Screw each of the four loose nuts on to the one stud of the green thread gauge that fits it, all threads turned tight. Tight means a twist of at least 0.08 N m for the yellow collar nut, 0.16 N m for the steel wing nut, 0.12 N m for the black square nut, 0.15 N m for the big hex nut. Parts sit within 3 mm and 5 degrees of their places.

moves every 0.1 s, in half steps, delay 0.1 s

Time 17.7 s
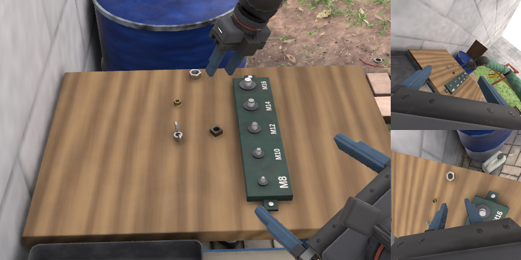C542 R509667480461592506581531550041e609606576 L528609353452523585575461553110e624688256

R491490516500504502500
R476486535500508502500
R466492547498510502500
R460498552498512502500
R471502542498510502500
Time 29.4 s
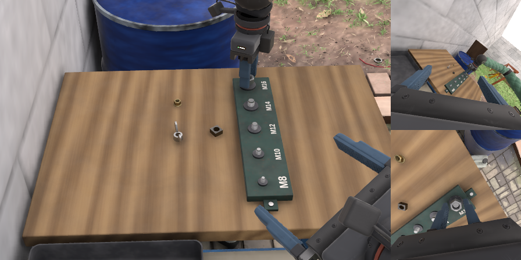C542 R525673480500600500519500598035e607607576 L528609353452523585575461553110e624688256

R502496498500392500500
R504498497500408500500
R502496498500430500500e491494495
R502496500500460500500
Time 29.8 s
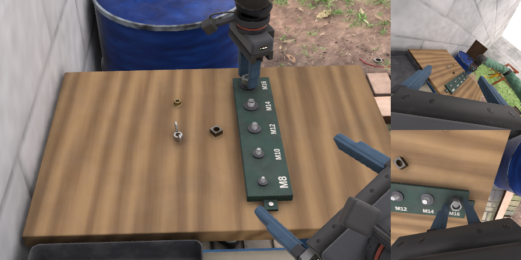C542 R525673480500600500453500588035e607606576 L528609353452523585575461553110e624688256

hold
hold
R502496500500500500465
hold
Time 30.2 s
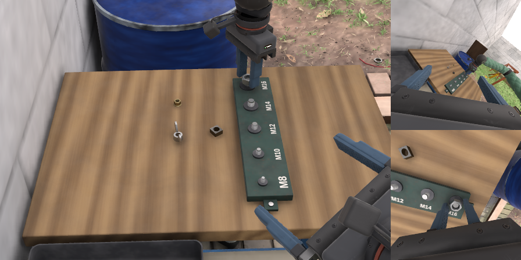C542 R525672480500600500447500585035e607606576 L528609353452523585575461553110e624688256

hold
hold
hold
hold
R502496500500546502500
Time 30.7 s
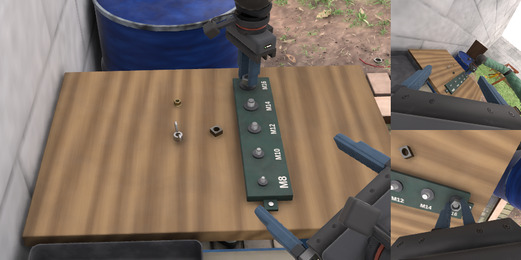C542 R525672480500600500450500587023e607606576 L528609353452523585575461553110e624688256

R502496500500594502500
R502496500500612500500e491496495
R502496500500612500500
R502496498500612500500
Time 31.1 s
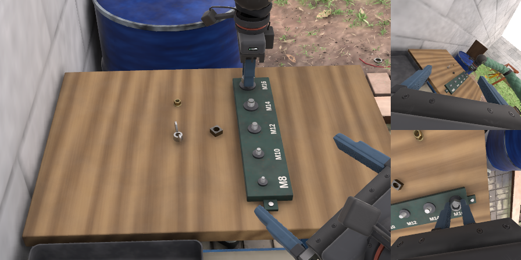C542 R525672480500600500519500598023e607606576 L528609353452523585575461553110e624688256

R502496498500612500500e489496494
R502496500500610502500
R502496500502610500500
R502496500500612500500e486496490
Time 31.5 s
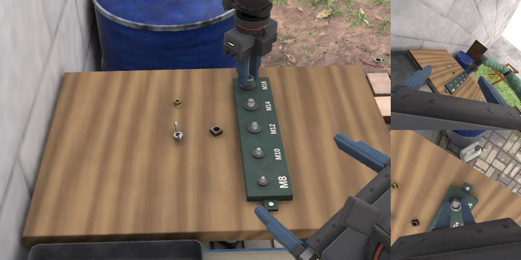C542 R525673480500600500585500552023e607607576 L528609353452523585575461553110e624688256

R502496498500614500500
R502496498500610500500
R502496500500612500500e491496495
R502496500500612500500
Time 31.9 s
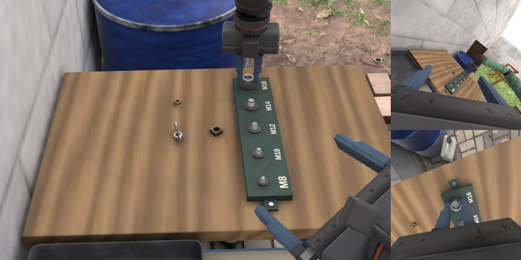C542 R525673480500600500596500471023e607606576 L528609353452523585575461553110e624688256

R502496498502610500500
R502496498500610500500
R502496498500610500500e491496495
R502496500500610500500
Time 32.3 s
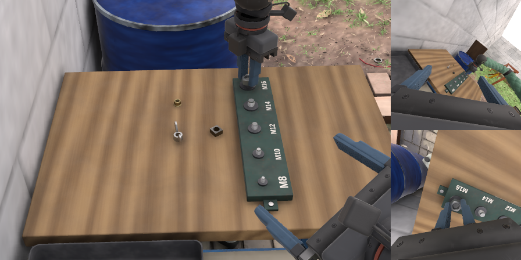C542 R525673480501600500543500410023e607606576 L528609353452523585575461553110e624688256

R502496500500612500500
R502496498500614500500e491494495
R502496498500612500500
R502496498500610500500
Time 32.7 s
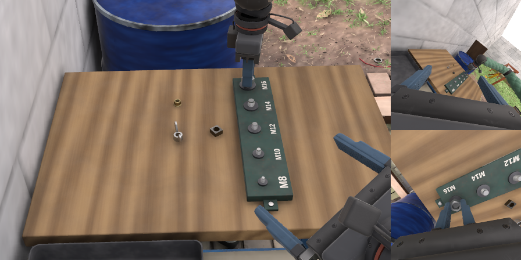C542 R525673480500600500454500411023e607606576 L528609353452523585575461553110e624688256

R502496500500614500500e488496492
R502496500500612500500
R502496500500610500500
R502496500502594500500
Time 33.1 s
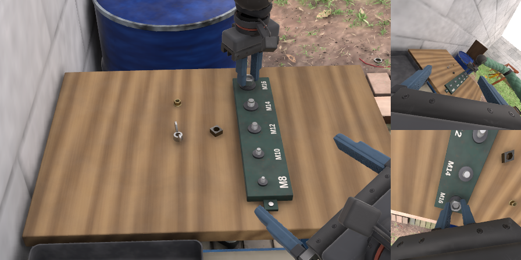C542 R525673480500600499407500464023e608606576 L528609353452523585575461553110e624688256

R502496500502574500512
R502496498500542500500e489494494
hold
hold
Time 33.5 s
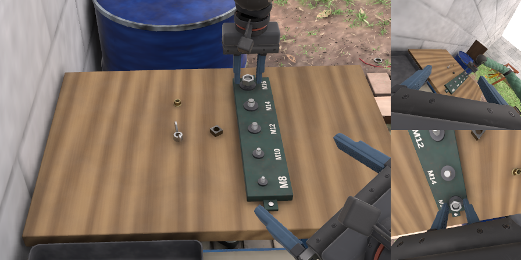C542 R525673480500600499400500498035e607606576 L528609353452523585575461553110e624688256

R504498499502492500500
R502496500500454500500
R502496500500412500500
R504496499500394500500e488492492
